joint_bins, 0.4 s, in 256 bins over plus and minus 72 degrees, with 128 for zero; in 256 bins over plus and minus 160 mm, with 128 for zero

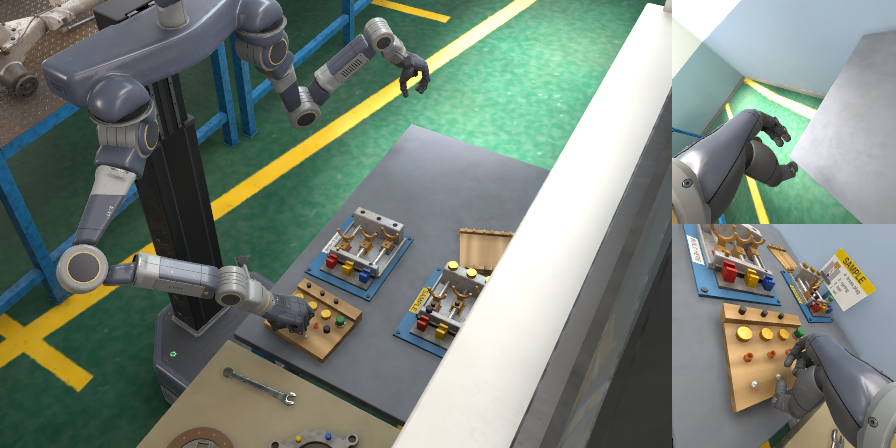R joints 64 60 -121 92 61 -25 -8, 440 -149 30, 4 4 -100, 66 75 5, 12, tips 18 28 107, 18 66 108, 6 44 74, -10 40 66, -21 39 59. L joints 89 30 -32 106 8 -95 15, 284 601 221, 0 0 -100, -38 -92 0, 32, tips 15 -23 124, 23 -70 125, 6 -70 125, -10 -40 66, -22 -39 59. Torso joints 619. Base. Camera 1122 -849 1358, -43 55 -71, 80 60 -2

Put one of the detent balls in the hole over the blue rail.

127 125 126 124 128 131 126 32 128 128 128 128 128 128 128 128 128 128 128 128 128 128 128 128 128 128 128 128 128 128 86 128 128 128 128 128 128 128 128 128 128 128 128 128 128 128 128 128 128 128
